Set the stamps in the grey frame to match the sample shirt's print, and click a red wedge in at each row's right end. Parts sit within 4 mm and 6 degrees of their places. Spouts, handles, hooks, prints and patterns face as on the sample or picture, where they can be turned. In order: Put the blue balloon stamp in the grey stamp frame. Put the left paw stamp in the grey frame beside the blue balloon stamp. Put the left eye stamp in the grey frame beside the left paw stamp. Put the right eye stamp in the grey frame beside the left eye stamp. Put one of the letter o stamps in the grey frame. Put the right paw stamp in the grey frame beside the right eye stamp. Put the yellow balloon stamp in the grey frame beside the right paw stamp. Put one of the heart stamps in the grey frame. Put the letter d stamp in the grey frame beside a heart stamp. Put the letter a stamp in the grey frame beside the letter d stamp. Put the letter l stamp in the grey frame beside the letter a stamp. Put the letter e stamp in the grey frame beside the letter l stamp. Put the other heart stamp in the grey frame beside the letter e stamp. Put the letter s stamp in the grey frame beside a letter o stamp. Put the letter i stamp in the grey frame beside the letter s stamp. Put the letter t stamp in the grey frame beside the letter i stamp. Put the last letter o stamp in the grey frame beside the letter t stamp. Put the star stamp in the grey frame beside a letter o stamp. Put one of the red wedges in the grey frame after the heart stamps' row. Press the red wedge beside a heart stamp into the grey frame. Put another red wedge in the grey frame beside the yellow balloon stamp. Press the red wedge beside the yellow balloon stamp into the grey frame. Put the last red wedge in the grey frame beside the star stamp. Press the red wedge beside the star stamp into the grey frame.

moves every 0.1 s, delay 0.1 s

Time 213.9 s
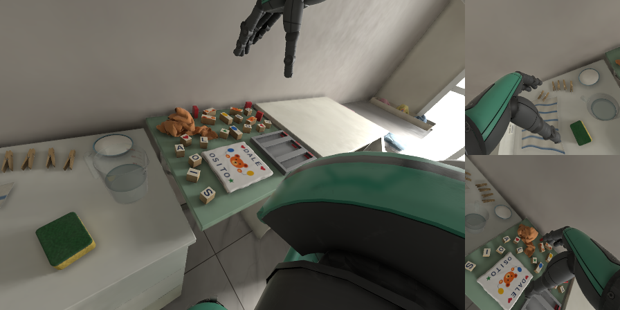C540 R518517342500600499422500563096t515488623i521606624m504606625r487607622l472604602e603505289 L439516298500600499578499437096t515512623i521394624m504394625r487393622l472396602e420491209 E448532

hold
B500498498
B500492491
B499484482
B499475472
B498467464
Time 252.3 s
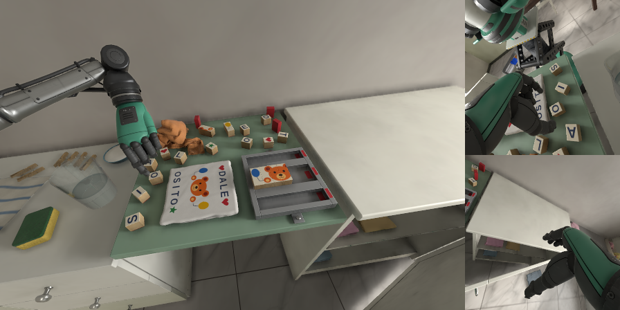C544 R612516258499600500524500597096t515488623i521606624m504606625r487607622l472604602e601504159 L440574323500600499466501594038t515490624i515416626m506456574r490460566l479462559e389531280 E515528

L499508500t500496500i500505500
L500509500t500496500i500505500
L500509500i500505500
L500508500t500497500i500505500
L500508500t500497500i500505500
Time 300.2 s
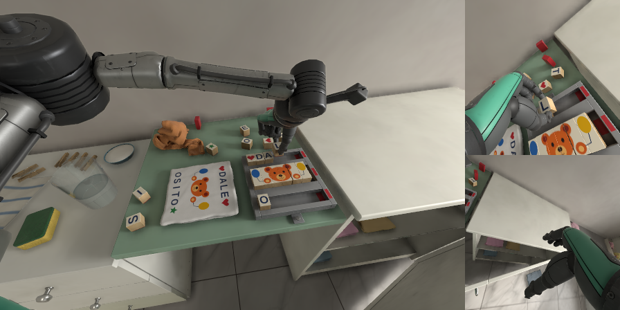C544 R612516258499600500524500597096t515488623i521606624m504606625r487607622l472604602e601504159 L525577336500600499513499401014t515474624i515434625m507455562r490458556l478458551e444513302 E515528

hold
hold
hold
L500505501501500501500
L500510501
L500513500
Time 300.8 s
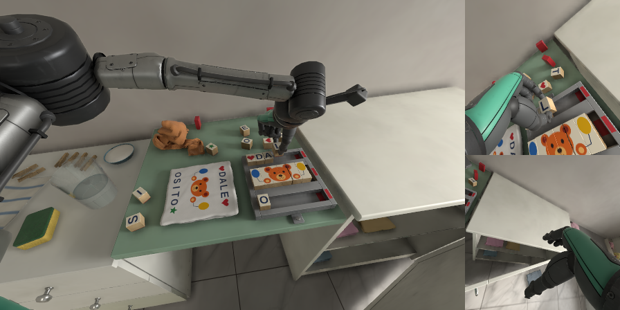C544 R613516258499600500524500597096t515488623i521606624m504606625r487607622l472604602e601504159 L525578336499600500513500401014t515474624i515434625m507455562r490458556l478458551e444513302 E515528

L500511500
L500510500
L500508500
L499507500
L499506499
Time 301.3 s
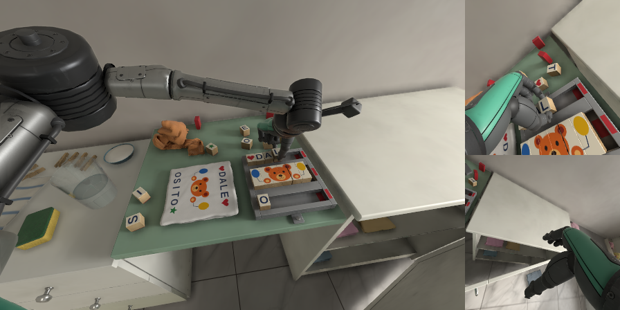C544 R613516258499600500524500597096t515488623i521606624m504606625r487607622l472604602e601504159 L525583336499600500513500401014t515474624i515434625m507455562r490458556l478458551e445516303 E515528

L498504499
L498502499
L498500500
hold
hold
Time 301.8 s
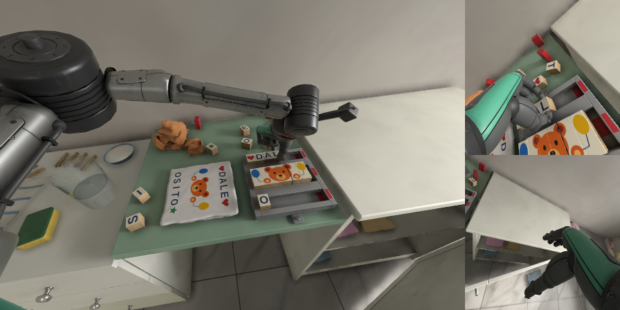C544 R613516258499600500524500597096t515488623i521606624m504606625r487607622l472604602e601504159 L524585336499600500513500401014t515474624i515434625m507455562r490458556l478458551e444517303 E515528

hold
Lt501493499i501507499
L501499500t501500500i500501500
Lt500501500i500499500
Lt500502500i500499500
Lt499502500i500498500
L499498500t499502500i500497500
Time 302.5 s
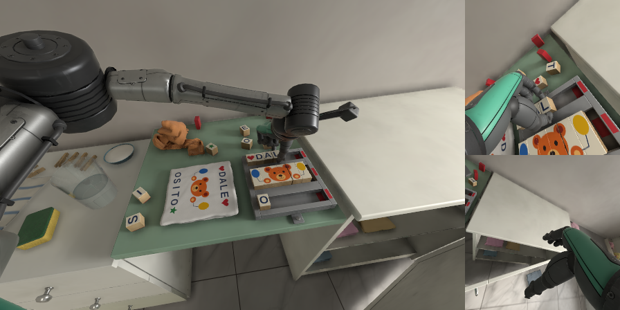C544 R612516258499600500524500597096t515488623i521606624m504606625r487607622l472604602e601504159 L524585336499600500513500401017t515476624i515432626m507455562r490458556l478458551e444517303 E515528

L499491500500499500500t499504500i500495500m500501504r500500503l501502502
L498484503t500503500m500502507r500501504l501502503e500490498
L493481512500497500500i500497500m500501508r501503505l501502506
L486483524500494500500m499501507r500501506
L477488541500489500500m499500505
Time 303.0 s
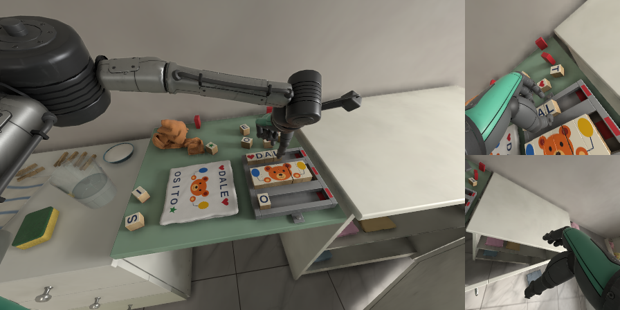C544 R612515258499600500524500597096t515488623i521606624m504606625r487607622l472604602e601504159 L523580337499600500515500401022t515479624i515427626m507457568r490459560l479460554e443513302 E515528

L470495553500486500500m500500502r500499503l500500502
L466500561500484500500m500499502r500500502l500500502e498506501
L466501560500485499500r500500502
L473505549501487499500
L480510535501491500500m500500501
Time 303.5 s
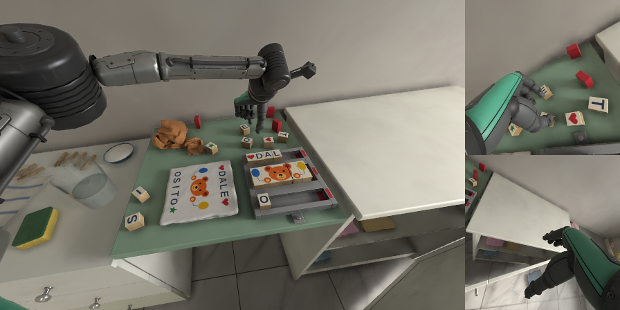C544 R612515258499600500524500597096t515488623i521606624m504606625r487607622l472604602e601504159 L509577363499600499537499407023t515480624i515426626m506456573r490460565l479461559e442516303 E515528

L490512519501495500500
L496511508
hold
hold
hold
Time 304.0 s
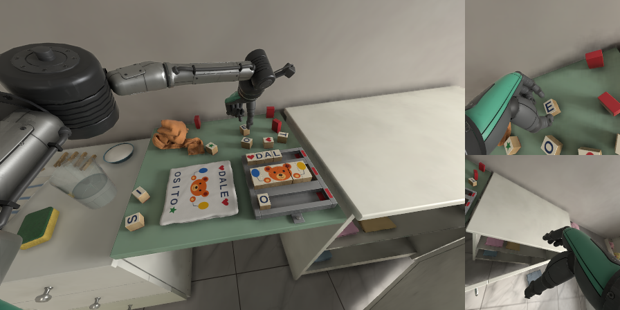C544 R612516258499600500524500597096t515488623i521606624m504606625r487607622l472604602e601504159 L504582373500600499545499411023t515480624i515426626m506457574r490460566l479461559e443520304 E515528

L500500500
L500500500
L500504500t500495500i500506500
L500510499
L500513499i500507500
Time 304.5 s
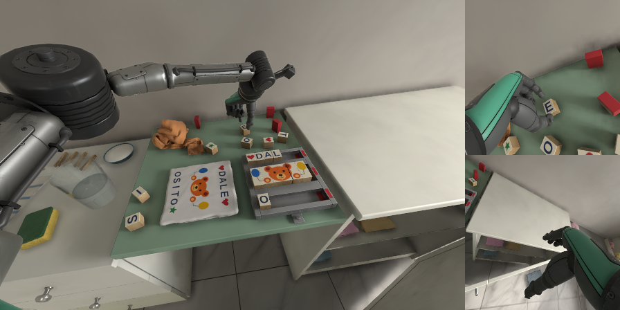C544 R612516258499600500524500597096t515488623i521606624m504606625r487607622l472604602e601504159 L504583373500600500545500411020t515478624i515429626m506457574r490460566l479461559e443520304 E515528

L500512500t500496500i500507499
L500508500t500497500i500507499
Lt500498500i500504499
Lt501492498i502508498m500500498r500500498l500500499
Lt501487496i502513496m500500497r500500497l501500497
L501497498500501500500t501485496i502514496m500500497
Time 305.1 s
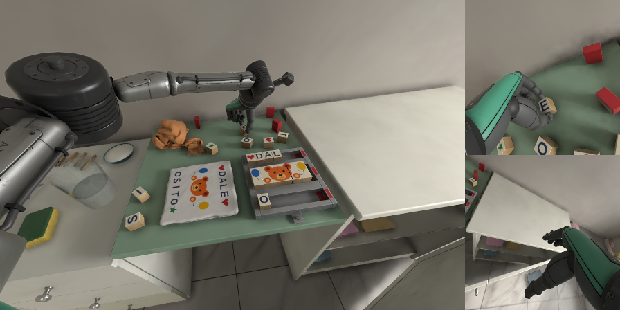C544 R612516258499600500524500597096t515488623i521606624m504606625r487607622l472604602e601504159 L504587373500600500545500411015t515475624i515434625m506457574r490460566l479461559e444523304 E515528

L503490495i502514496m500500497r500500497e499492499
L510478486500504500500m500500497r500500497l501500498e498486498
L520465473500507500500m500500497l500500498e498479496
L530465460500511500500m500500497r500500497l500500498e501479496
L537476450500513500500m500500497l500500498e505482496
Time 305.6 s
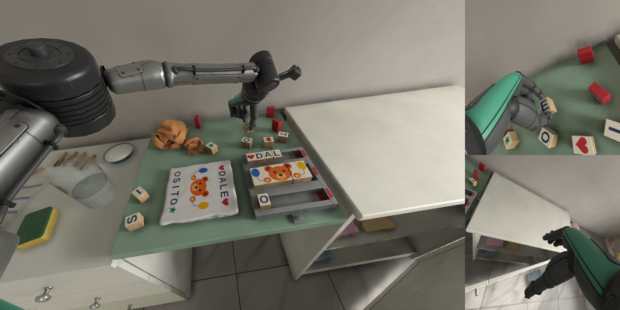C544 R612515258499600500524500597096t515488623i521606624m504606625r487607622l472604602e601504159 L508579367500600500540500408014t515474624i516435625m507456569r490460561l479461555e443518303 E515528

L541491445499514500500
L541496446499514500500m500500497r500499497l500499498
L535501454499512500500
L526504465500509500500
L515507478500506500500t502486496m500499498r500499499l500499499
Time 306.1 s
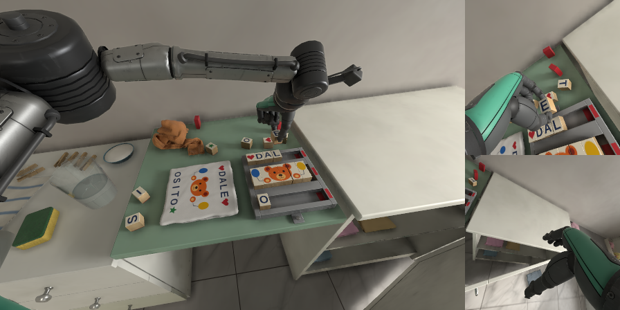C544 R612516258499600500524500597096t515488623i521606624m504606625r487607622l472604602e601504159 L526573342500600500519500402014t515474624i516435625m507456565r490459557l479460552e447513302 E515528

L507509490e504501500
L502508497e502500500
L500504500499500500500r499499499l500499499
hold
hold
